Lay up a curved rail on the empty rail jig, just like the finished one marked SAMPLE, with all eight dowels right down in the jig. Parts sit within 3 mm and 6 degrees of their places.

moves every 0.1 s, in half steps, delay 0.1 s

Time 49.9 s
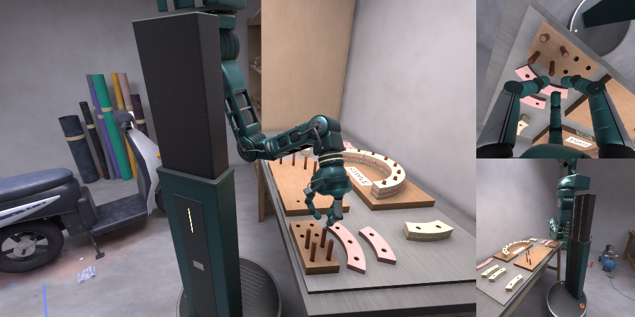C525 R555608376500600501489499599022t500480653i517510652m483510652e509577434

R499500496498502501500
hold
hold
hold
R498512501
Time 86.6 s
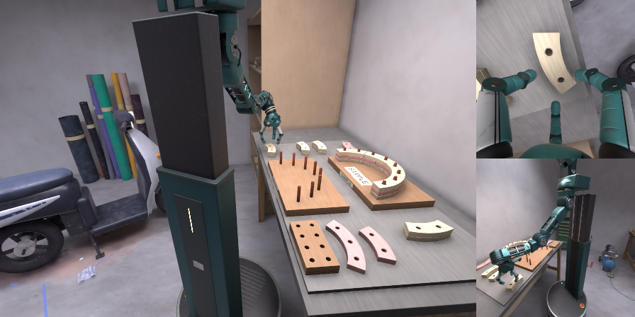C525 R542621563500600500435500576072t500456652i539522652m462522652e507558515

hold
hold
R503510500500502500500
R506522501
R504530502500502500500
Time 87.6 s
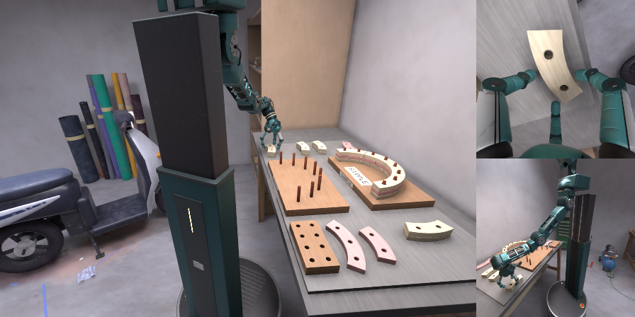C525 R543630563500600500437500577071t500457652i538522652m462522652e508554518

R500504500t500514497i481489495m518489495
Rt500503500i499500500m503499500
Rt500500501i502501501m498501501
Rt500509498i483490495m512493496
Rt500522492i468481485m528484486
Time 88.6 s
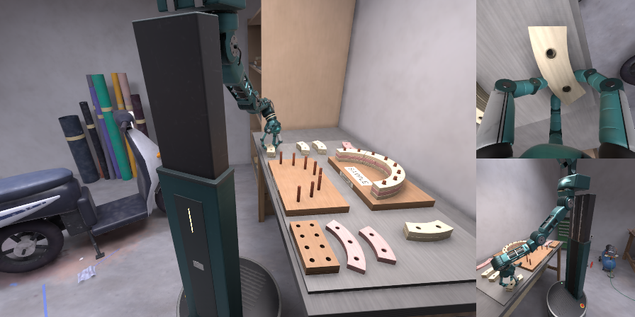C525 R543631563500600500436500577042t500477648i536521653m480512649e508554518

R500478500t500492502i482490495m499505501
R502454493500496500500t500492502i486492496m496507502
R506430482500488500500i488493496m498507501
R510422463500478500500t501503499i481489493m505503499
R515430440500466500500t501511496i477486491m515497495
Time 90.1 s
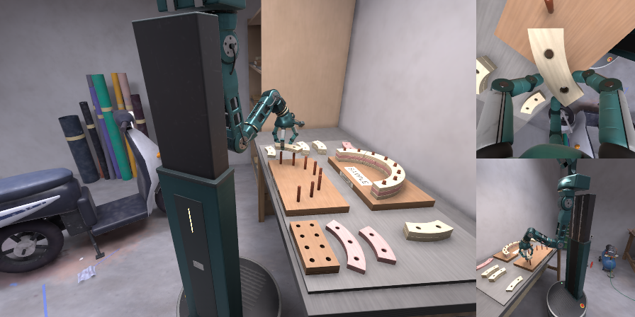C525 R550608511500600501404501473051t500468651i534519652m474515651e492583465

R501500494497498500500t501507498i477486491m513500497
Rt501509497i475485490m515499496
Rt501509497i475485489m516498495
Rt501508498i479487492m514499496
R498502501502500499500t501507498i479487492m514500496
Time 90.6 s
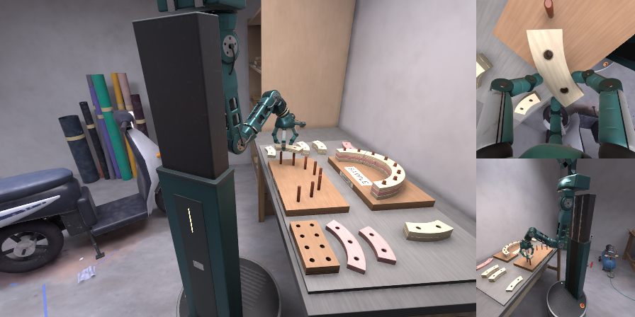C525 R550608510500600500405500470050t500469651i533519652m474515650e492583465

R498504501502500496500t501506498i479487493m513501497
R497504500503500495500t501506498i480487493m512501497
R496504501503502495500t501505498i481488493m512502497
R497506500502502496500t501505498i481488493m511502497
R500508500t501505498i481488493m511502497
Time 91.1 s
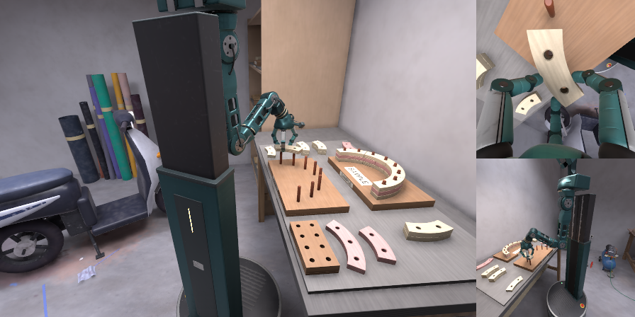C525 R549609510504600502404504471050t500469651i533519652m474515651e489584462

R500510500t501506498i478486491m512502497
R500514500t501507498i475484489m514501496
R500520500t501508498i474484489m515501496
R500526500t501508498i477486491m515501496
R499534498t501508498i478486491m515501496
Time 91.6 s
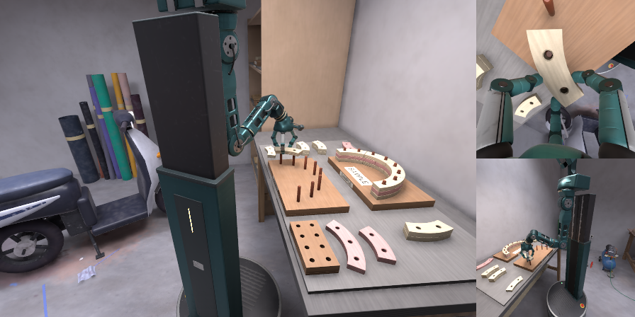C525 R549613510504600502404505471050t500469651i533519652m474515650e487584461

R500540500t501507498i478486492m514502497
R500542500t501506498i479486492m513502497
R500540500t501505498i480487492m512503497
R500536500i481487493m512503498
R500530500t501505499i481487493m511503498
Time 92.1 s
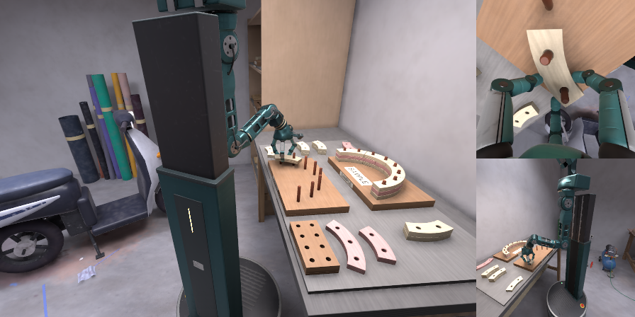C525 R549624510504600502404505471050t500468651i533519652m474515651e485584458

R500522500t501506498i479486492m513502497
R500512500t501506498i479486492m513502497
R500506500t501506498i480487492m513502497
Rt501506498i480487492m512502497
Rt501506499i480487493m512502497
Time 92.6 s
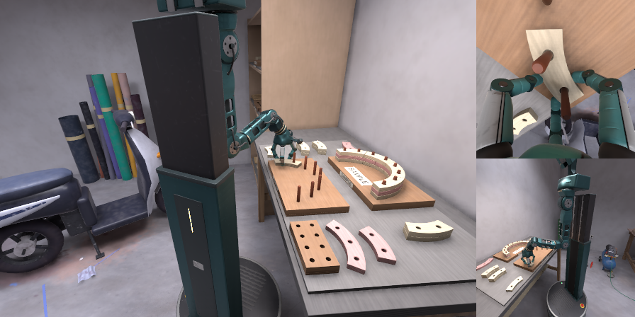C525 R549628510505600502404505471050t500469651i533519652m474515651e484584458

Rt501506499i480487493m513502497
Rt501505499i484489495m509499498
Rt500502499i494496498m504501499
R500500500t500499500i501500500m499500500
Rm499501500
R500498500t500498500i501500500m498501500
R499486498t500497500i501501500m498501500
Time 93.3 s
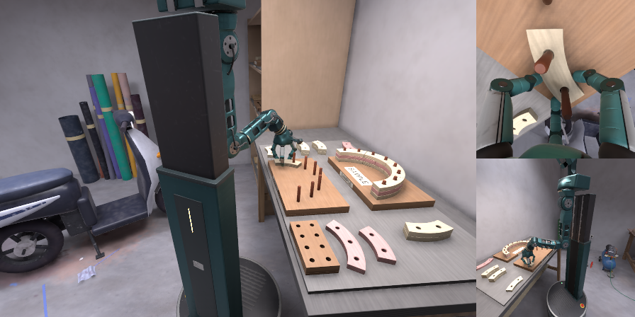C525 R549628510504600502404505471054t500467651i535520652m472516651e484584458

R500472500t500493500i504502500m494503500
R500466500498500504500t500490501i507504501m491505501
R501468502496500508500i505503501m491505501
R501466502496500508500t500495501i501501500
R500462500i498499500
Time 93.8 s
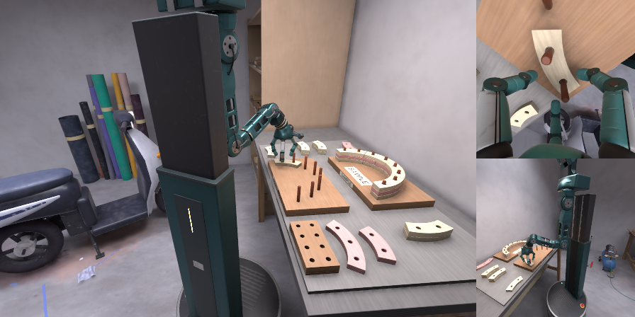C525 R549620510500600500404500471073t500457652i541524653m463521652e488584461

R499442498
R495424497t500499500
R489432496
R485454494
R489476496
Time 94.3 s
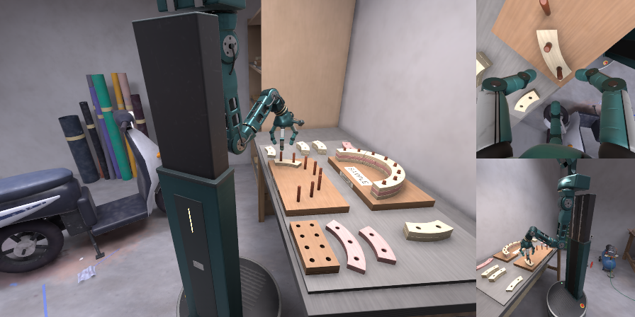C525 R547604509500600500404500471073t500455652i539523653m462522652e491583465

hold
hold
hold
B504500498
B515500492
B530500483
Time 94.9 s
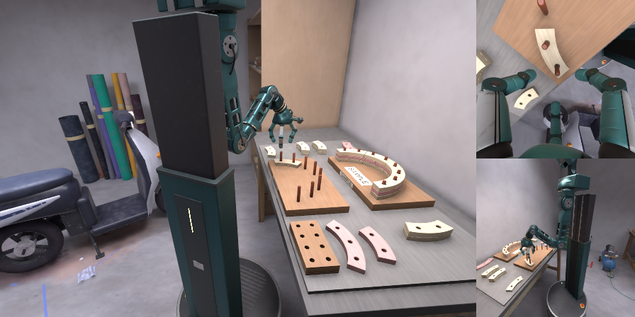C525 R547603509500600500404500471073t500455652i539523653m462522652e492583466

B544499475
R508506509 B551499470
B551499471
B544499475
B532499482
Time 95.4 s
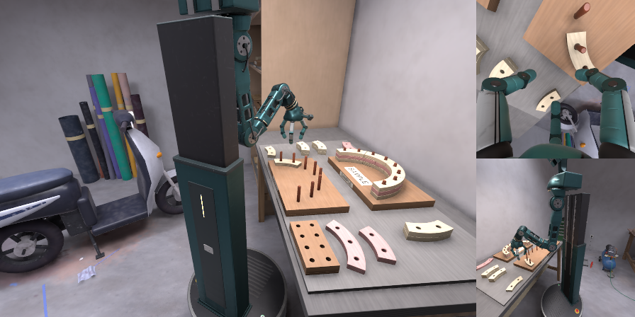C525 R566604525500600499402500480073t500455652i539523653m462522652e508583487

R494494492 B515500491
B503500490
B498500477
B499500458
R503502500 B500500446
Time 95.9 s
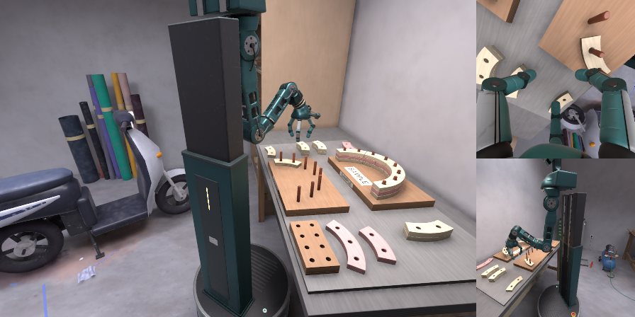C525 R573603522500600500401500487073t500455652i539523653m462522652e512583488

R506504501 B500500443
B500500450
B500500465
B500500484
R497498503
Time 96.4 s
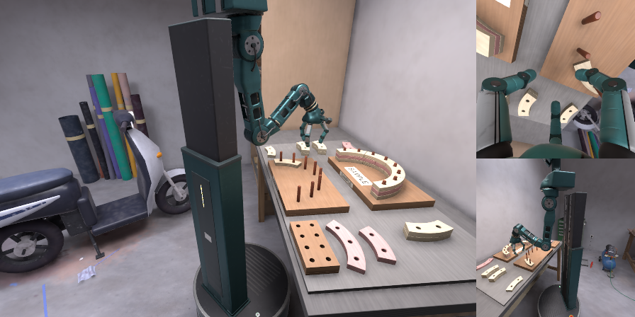C525 R582603507500600500400500505073t500455652i539523653m462522652e515583485

hold
hold
hold
hold
hold
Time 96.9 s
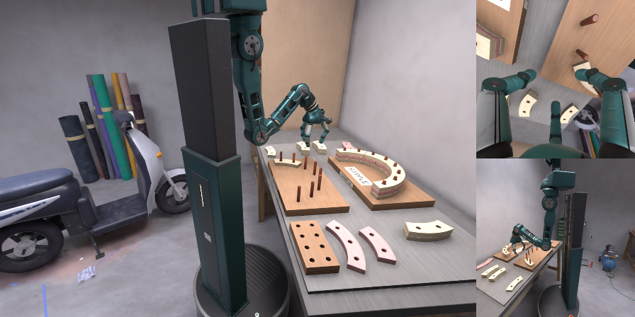C525 R582603508500600500400500504073t500455652i539523653m462522652e515583485

R502496509500504500500
R506498523500512500500
R514510548500526500500
R522526573500540500500
R526548600500554500500
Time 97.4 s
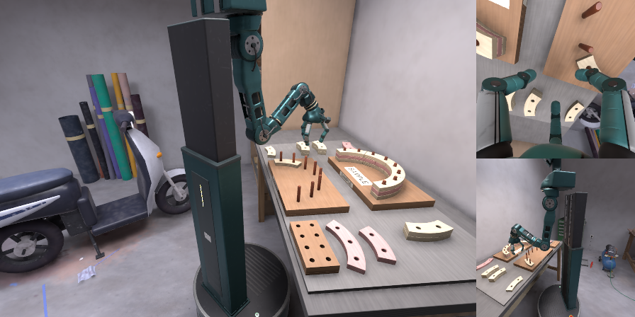C525 R583604513500600500401500514073t500455652i539523653m462522652e518583488

R526562619500564500500
R521562625500566500500
R518554621500564500500
R513540609499556498500
R508524597502550499500
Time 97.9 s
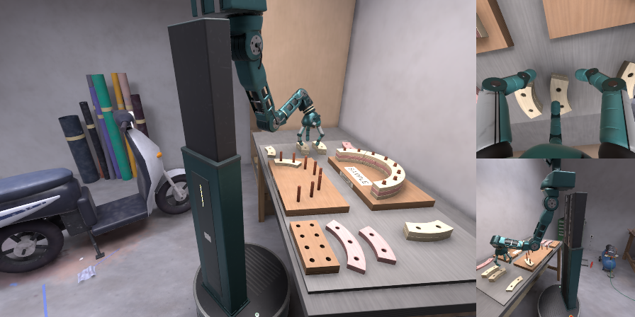C525 R589618543499600500424500565073t500455652i539523653m462522652e532575508

R505510571502536499500
R503502541502522499500
R501500517
hold
R500500500501500502500
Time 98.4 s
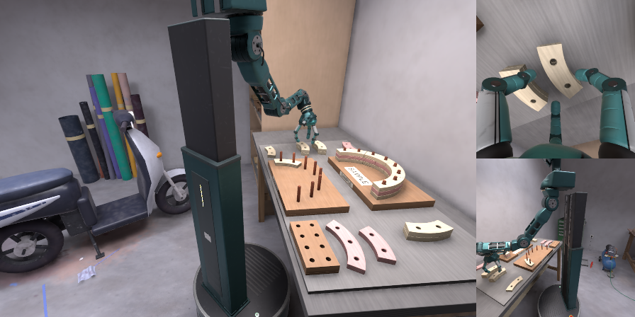C525 R591621560500600500445500584073t500455652i539523653m462522652e540564523

hold
hold
R497512500
R497522500500502500500
R497530500
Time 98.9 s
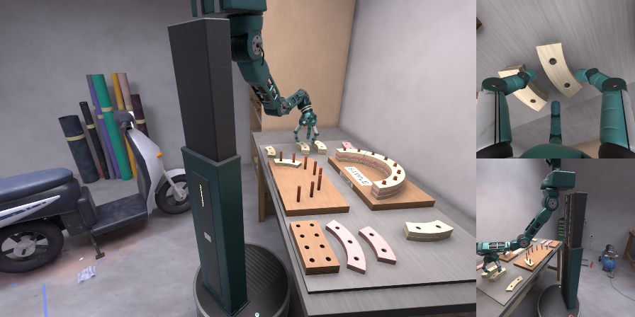C525 R590623560500600500446500584073t500455652i539523653m462522652e540564523

R500532500
R500530500
R500524500t500503500i498499500m502499500
R500516500t500508500i493496500m507496500
R500510500t500503500i496498500m504498500
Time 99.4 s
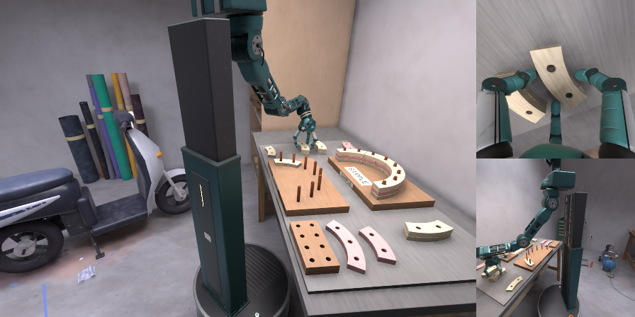C525 R590630560500600500446500584072t500456652i539522653m462522652e540563524

Rt500514497i481489495m518489495
Rt500503500i497498500m502499500
Rt500500501i501500501m498501501
Rt500510497i483490494m513492496
Rt500523491i468482484m529483486
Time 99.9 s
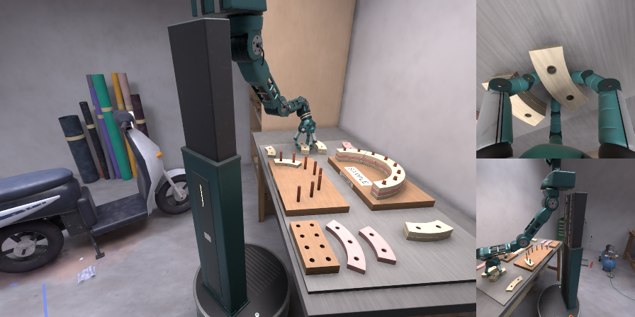C525 R590631560500600500446500584057t500463652i533519653m469518652e540563524

Rt500527489i465480481m533481482
Rt500518493i468482485m524486488
Rt500505498i471483488m513493494
R500498500t500496502i477487493m504500500
R500488500t500492503i483490495m499504501
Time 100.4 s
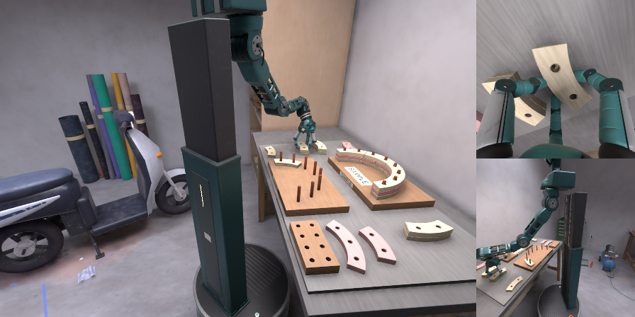C525 R590631560500600500446500584043t500476648i536521653m480512649e540563524

R502470499t500491503i486492497m496507502
R498438491499498498500t500494502i489494498m496507502
R498414478499496498500t500499500i488493497m499505501
R498412457503492497500t500506498i483490494m508500498
R498424429505488496500t500509497i481489493m513497496
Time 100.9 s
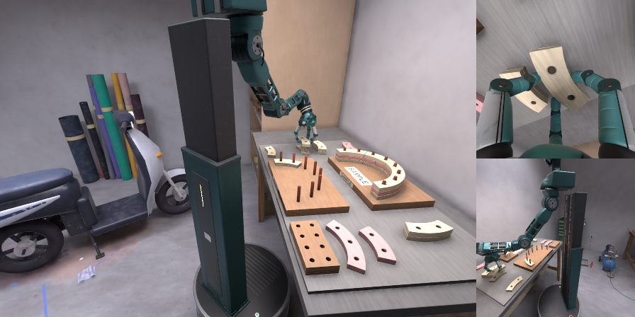C525 R590619558501600500445500583054t500465652i533519653m472516652e539565521

R486454387502482499500t500510497i481488492m515496495
R473480356495478504500i480488492m515496495
R469494341494478505500i481488493m515497495
R470500343495478504500i482489493m514498496
R474502347498476501500t501507498m513498496
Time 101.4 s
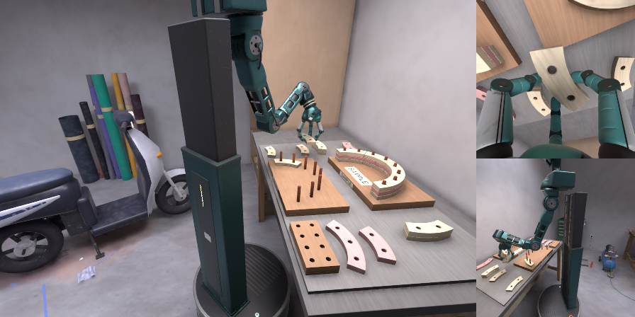C525 R585608523500600501431499572051t500468651i532519652m473515651e525580495

R475500354497476500500i483489494m512499497
R477500373497480500500t501506498i483489494m511499497
R481502396497484500500t501505498i483489494m511500497
R488502432497490500500i484490494m511500497
R493500464499494498500i483490494m511500497
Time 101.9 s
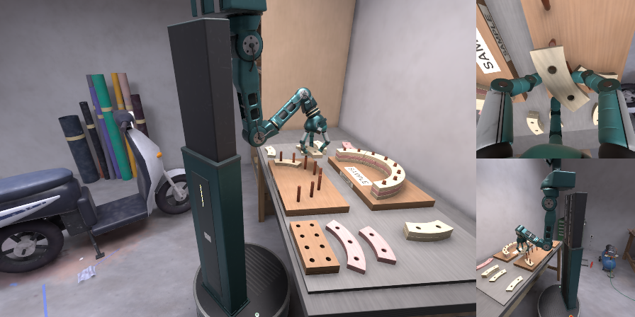C525 R579608490500600500419500558051t500468651i532519652m473515651e510584482

R497500484t501507498i480488492m513499496
Rt501508498i477486491m514498496
R500500500t501508498i478486491m515498496
R500500500498500501500t501508498i480487492m515499496
Rt501507498i481488493m514499496
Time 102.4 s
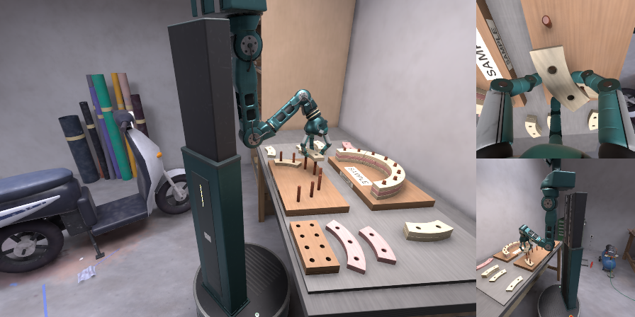C525 R579608487500600500418500557050t500468651i532519652m473515651e509584481

Rt501506498i482488493m512500496
R501508502500502500500t501505499i482489494m511501497
R503516500500504500500t501505499i483489494m511501497
R502518499t501505499i483489494m511501498
R500516500i483489494m511501498
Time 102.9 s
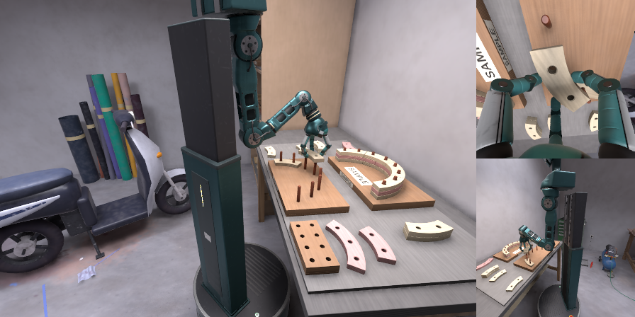C525 R579610487500600499419500558051t500468651i532519652m473515651e508584481

R499520498i483489494m511502498
R499526498t501504498i484489494m510502497
R500534500t501504499i485490495m510502498
R500540500i485490495m509502498
R502542499t501506499i481488493m512501497
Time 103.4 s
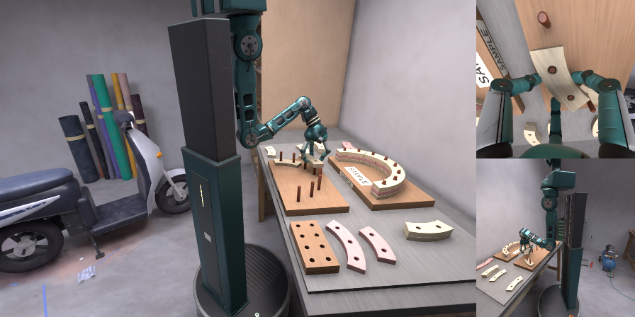C525 R579617487500600499419500558051t500467651i532519652m473516651e506584480

R502540499t501506498i482488493m512501497
R500536500t501505498i483489494m512501497
R498530501i484489494m511502497
R497520503t501504499i484489494m510502498
R498512501t501505498i483488493m511501497
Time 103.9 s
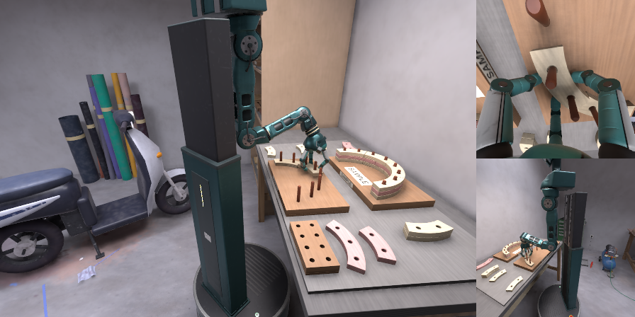C525 R579627487500600499419500558051t500468651i532519652m473516651e502584479

Rt501506498i480487492m513501497
Ri481487493m513501497
Rt501507498i479486491m514500496
Rt501508498i479486491m515500496
Rt501506498i484489494m510498497
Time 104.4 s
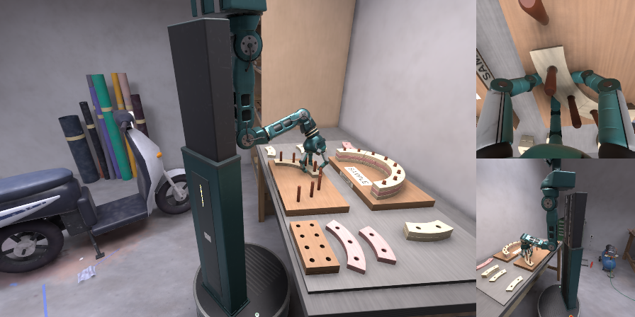C525 R579628487500600500419500558050t500468651i532519652m473515651e502584479

Rt500502500i495496499m504500500
R500498500t500499500i501500500m499500500
Rt500498500m499501500
R500496500t500498500i501500500m498501500
R500484500t500497500i501501500m498501500
R500468500t500494500i504502500m493504500
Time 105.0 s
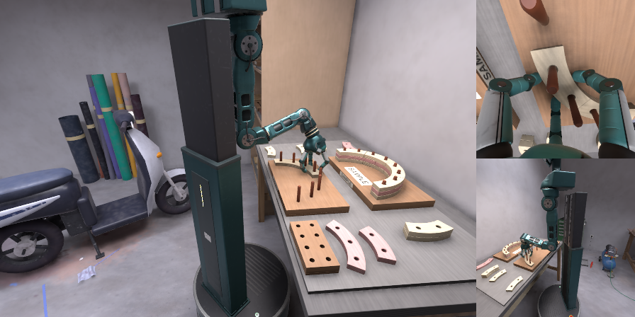C525 R579628487500600499419500558055t500466651i535520653m471517651e502584479

R500442500t500492501i507504500m491505501
R501422502t500493501i504502500
R501426507501502502500t500495501i501501500m495503501
R503446519
R509472548498506501500
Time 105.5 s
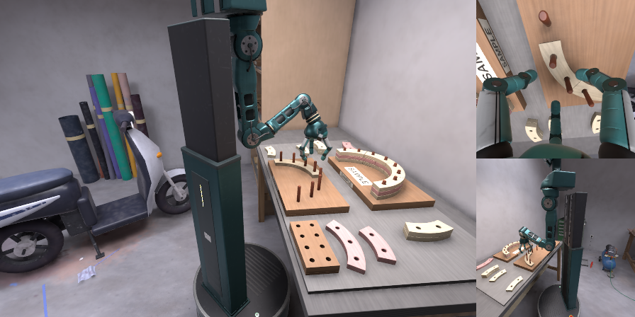C525 R579610488500600500419500559072t500456652i540523653m462522652e509584481

R513492578498512501500t500499500
R520504611500518500500
R523512634500520500500
R525530648501522502500
R525548648501522502500
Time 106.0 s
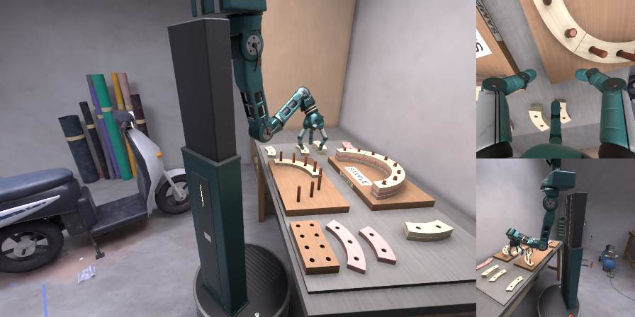C525 R584612519500600499430500571073t500455652i539523653m462522652e524581494

R521558641500520500500
R519560632502520499500
R518548621503518500500
R517532608503516500500
R515516581504512499500
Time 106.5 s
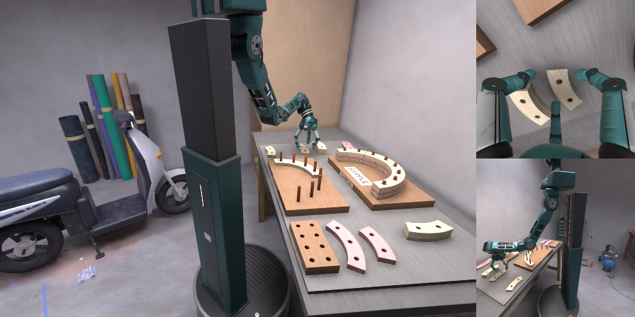C525 R589625553499600499443501582073t500455652i539523653m462522652e537568518

R509506548503506500500
R503500519
R499498506502502499500
R500500500
hold
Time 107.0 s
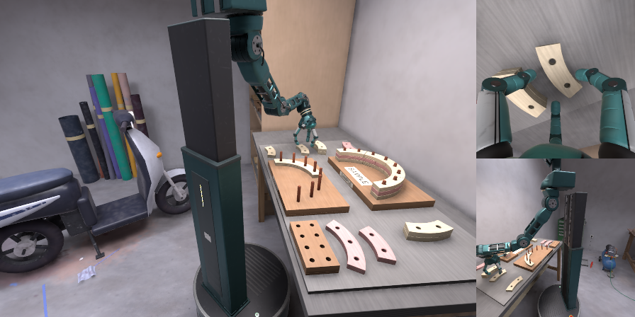C525 R590626560500600500446500584073t500455652i539523653m462522652e540563524

hold
hold
hold
R500510500500498500500
R500522500500496500500
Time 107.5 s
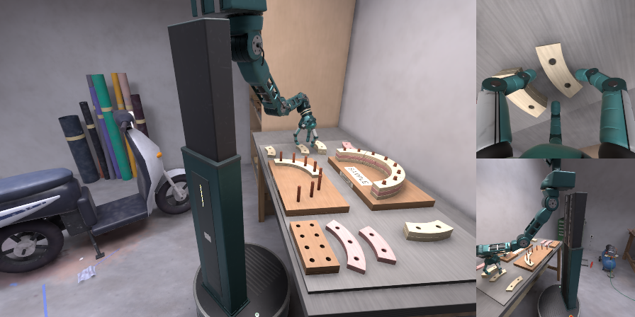C525 R590627560500600500446500584073t500455652i539523653m462522652e540563523

R500530500
R500532500
R500530500
R500524500t500503500i497499500m502499500
R500516500t500508500i493496500m507496500
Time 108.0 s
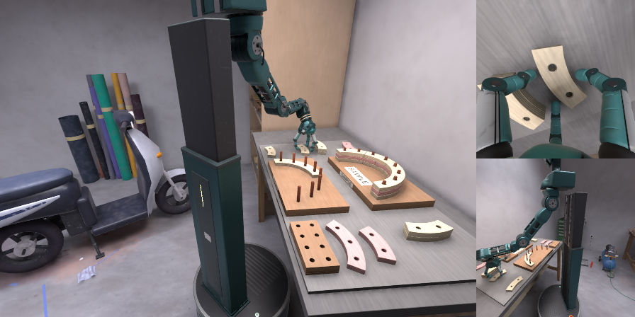C525 R590635560500600500445500583072t500456652i539522653m462522652e541562524

R500508500t500503499i496498499m504498499
R500504500t500515496i481489494m519489494
Rt500503500i497498500m503498500
Rt500499501i502501501m498501501
Rt500509498i483490495m513493496
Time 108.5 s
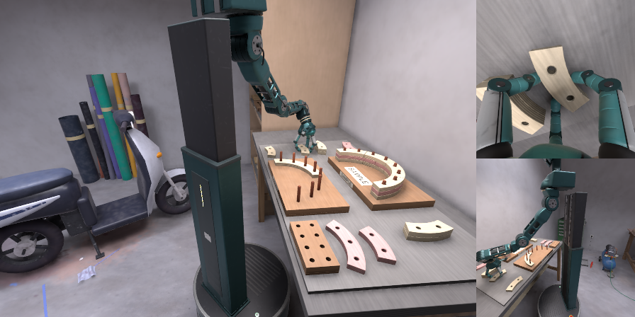C525 R590636560500600500445500583057t500464652i533519652m470518652e541562525

Rt500523492i468481485m529483486
Rt500530487i462478478m536479479
Rt500521491i465480481m528484484
Rt500507497i468481486m517491492
R499498498t500496502i474485491m507498498
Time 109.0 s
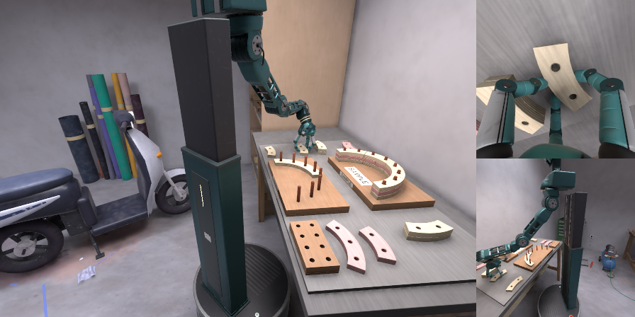C525 R590636560500600500445500583041t500478647i536521652m480511649e541562525

R499488498t500491503i481490495m500503501
R500470500t500489504i485492497m497506502
R500436497i488493497m497507502
R501406489502502499500t500499500i487493496m501505500
R508396472508504494500t501506498i482489494m508501498
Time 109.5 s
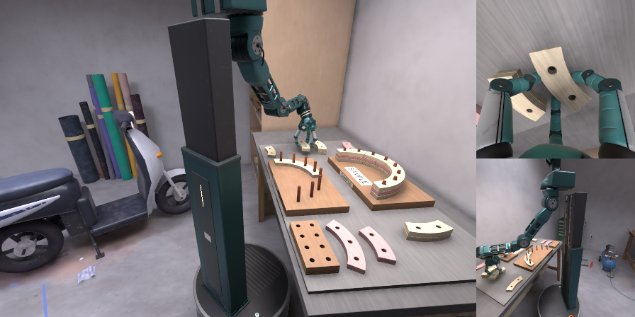C525 R590626560500600500445500583053t500465652i533519652m473515651e540564523

R518400453514508488500t501509497i480488493m513498496
R525424424517512486500t501512496i477487491m517496494
R526454397517514483500i477486490m517496494
R518478368511516485500i478487492m516497495
R507490346504518492500t501507498i479487492m515498495
